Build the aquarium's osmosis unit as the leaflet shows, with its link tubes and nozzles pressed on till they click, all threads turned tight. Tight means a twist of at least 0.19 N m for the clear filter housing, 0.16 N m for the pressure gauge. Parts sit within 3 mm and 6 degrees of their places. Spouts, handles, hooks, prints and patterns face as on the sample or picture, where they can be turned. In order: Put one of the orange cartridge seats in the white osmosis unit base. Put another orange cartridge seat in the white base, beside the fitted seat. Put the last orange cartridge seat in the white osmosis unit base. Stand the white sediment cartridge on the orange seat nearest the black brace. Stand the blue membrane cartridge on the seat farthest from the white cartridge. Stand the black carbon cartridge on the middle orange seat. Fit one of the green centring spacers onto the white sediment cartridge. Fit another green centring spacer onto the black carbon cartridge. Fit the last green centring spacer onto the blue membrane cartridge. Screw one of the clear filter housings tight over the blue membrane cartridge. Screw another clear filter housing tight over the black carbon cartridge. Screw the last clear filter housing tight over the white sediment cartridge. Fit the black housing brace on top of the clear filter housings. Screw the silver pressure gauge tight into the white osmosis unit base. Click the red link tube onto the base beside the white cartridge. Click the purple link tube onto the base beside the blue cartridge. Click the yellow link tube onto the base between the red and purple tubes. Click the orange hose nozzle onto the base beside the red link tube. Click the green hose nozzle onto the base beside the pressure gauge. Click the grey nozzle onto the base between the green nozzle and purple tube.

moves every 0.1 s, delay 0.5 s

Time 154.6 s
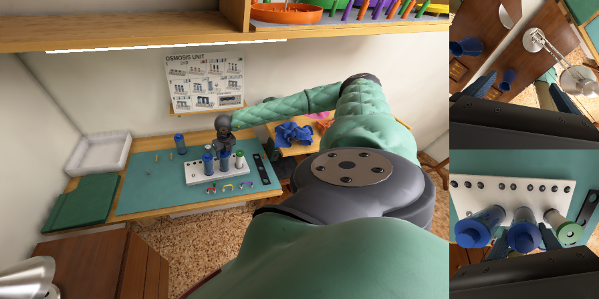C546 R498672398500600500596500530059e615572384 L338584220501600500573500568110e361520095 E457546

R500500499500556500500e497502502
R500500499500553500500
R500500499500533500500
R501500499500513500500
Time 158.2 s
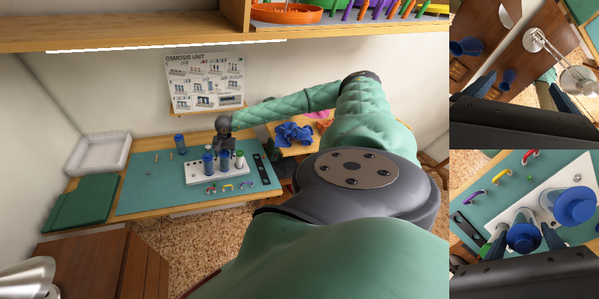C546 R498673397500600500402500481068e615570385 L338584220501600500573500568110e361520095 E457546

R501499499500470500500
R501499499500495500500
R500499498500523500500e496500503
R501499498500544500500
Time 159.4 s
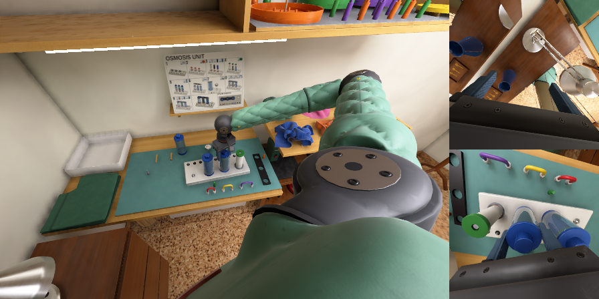C546 R499673397500600500405500468059e615569384 L339584219501600500573500568110e361520095 E457546

R500499498500556500500
R500499498500555500500
R499499498500555500500e495502503
R499499498500556500500
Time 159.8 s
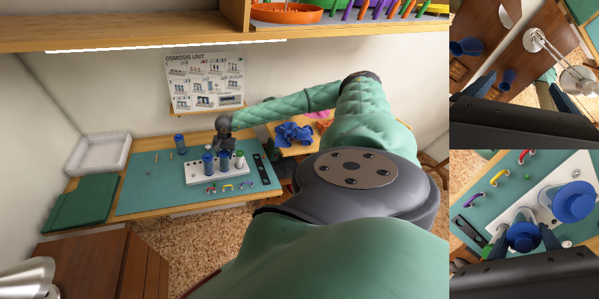C546 R499673397500600500408500538059e615570384 L339584219501600500573500568110e361520095 E457546

R499499498500556500500
R499499499500556500500
R499499499499555500500
R499499499499555500500
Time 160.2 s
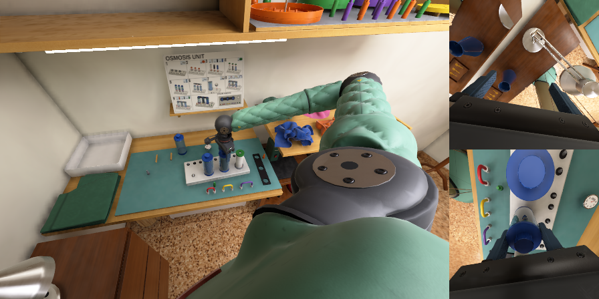C546 R499673397500600500465500594059e615570384 L338584220501600500573500568110e361520095 E457546

R499499499500556500500e495502503
R499499499500556500500
R499499499500557500500
R500499499500556500500
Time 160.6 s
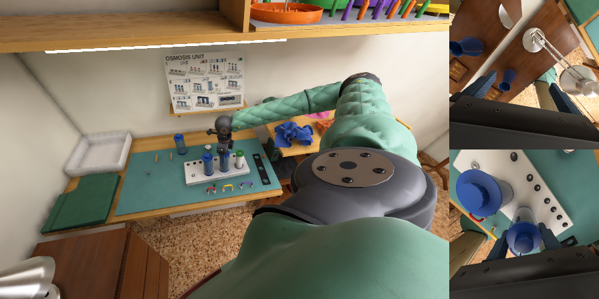C546 R499673397500600500544500590059e615571384 L338584220501600500573500568110e361520095 E457546

R500499499500556500500
R500499499500556500500e496503502
R500499499500555500500
R500499499500556500500
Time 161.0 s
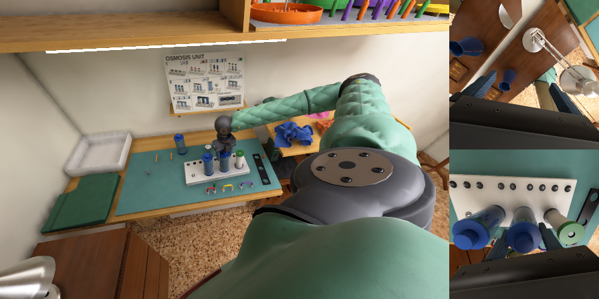C546 R498673397500600500598500519059e615572384 L338584220501600500573500568110e361520095 E457546

R500499499500555500500
R500499499500550500500
R500499499500532500500e497502502
R500499499500513500500
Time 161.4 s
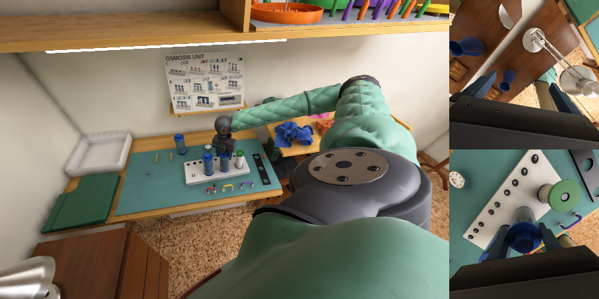C546 R499673397500600500587500450059e615573384 L338584220501600500573500568110e361520095 E457546

hold
hold
R501499499500497500510
R501499499500492500509
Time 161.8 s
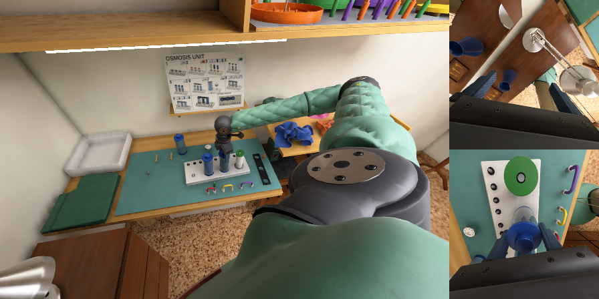C546 R498674397500600500526500403059e616574383 L339584219501600500573500568110e361520095 E457546

R501499499500475500500
R501499499500456500500
R501499499500447500500
R501499499500445500500e496499503
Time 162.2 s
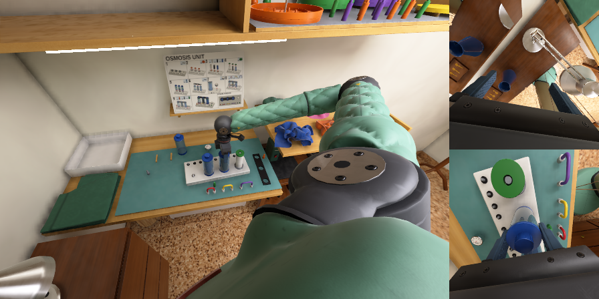C546 R498674397500600500524500403059e616573383 L338584220501600500573500568110e361520095 E457546

R501499499500444500500
R500498500500444500500
R501499499500444500500
R501499499500445501500e495498503
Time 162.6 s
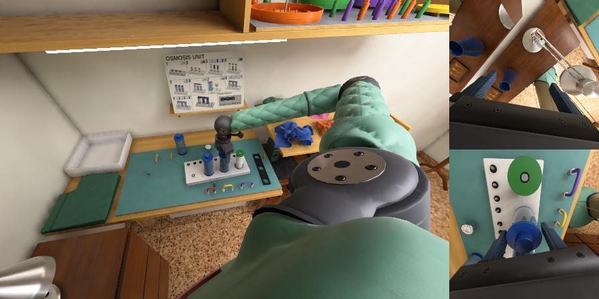C546 R499674397500600500564500423068e616573383 L339585220501600500573500568110e361520095 E457546

R501499499500445500500
R501498500500445500500
R501499499500444500500
R501499500500446500500
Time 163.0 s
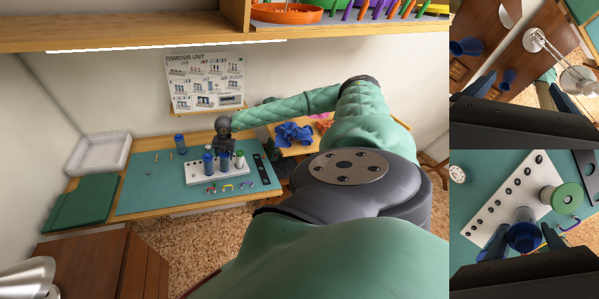C546 R498674397500600500600500505068e615573384 L339584220501600500573500568110e361520095 E457546

R501499499500445500500
R501499499500446500500e496498503
R501499499500445500500
R500498500500445500500
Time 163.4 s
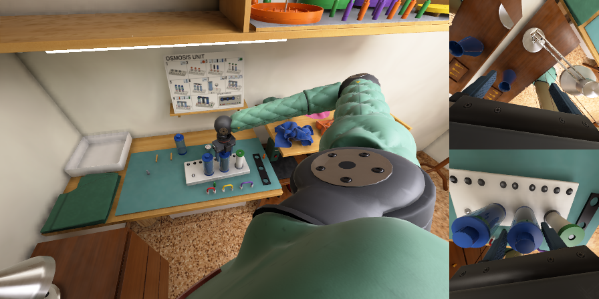C546 R499674397500600500572500570068e615572384 L339584220501600500573500568110e361520095 E457546

R501499499500445500500
R501499499500446500500
R501499499500446500500e496499503
R501499499500445500500
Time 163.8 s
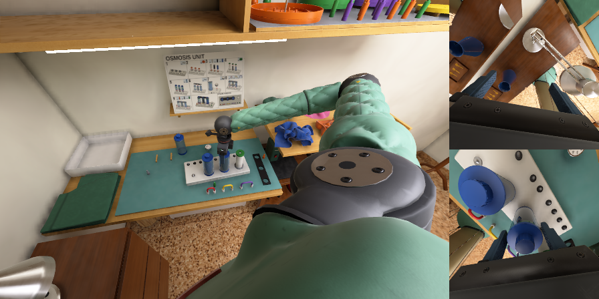C546 R499674397500600500488500599068e615571384 L339585219501600500573500568110e361520095 E457546

R500498500500445500500
R501499500499446500500
R501499500500445500500e496498503
R501498499500445500500
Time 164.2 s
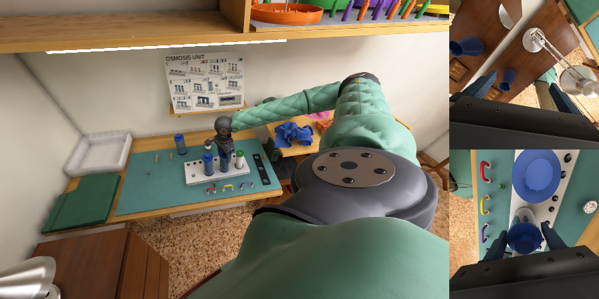C546 R499674397500600500419500559068e615570385 L339585219501600500573500568110e361520095 E457546

R500498499500446500500
R501499499500446500500
R501499499500445500500
R501499499500449500487e494498504
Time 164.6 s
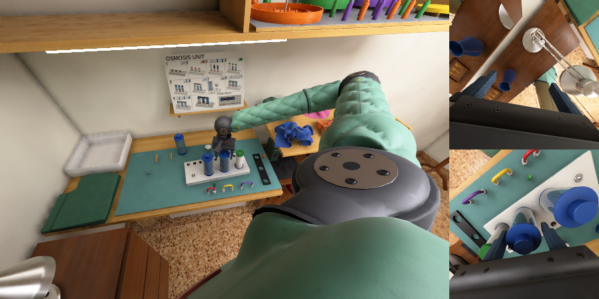C546 R499674397500600500400500491068e614569385 L339584220501600500573500568110e361520095 E457546

R500499500500470500500
R500498500500495500500
R500498498500523500500
R500498499500545500500
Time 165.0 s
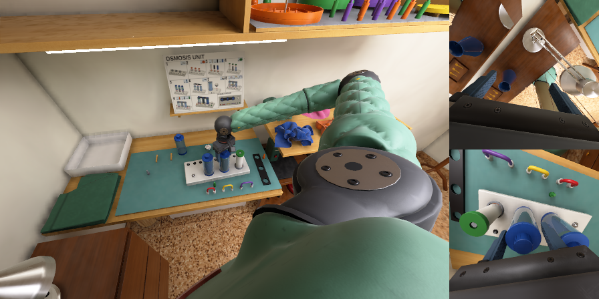C546 R499674397500600500438500422068e614569385 L339585219501600500573500568110e361520095 E457546

R500498499500554500500
R500498498500555500500
R500498498500555500500
R500498498500556500500e497501502
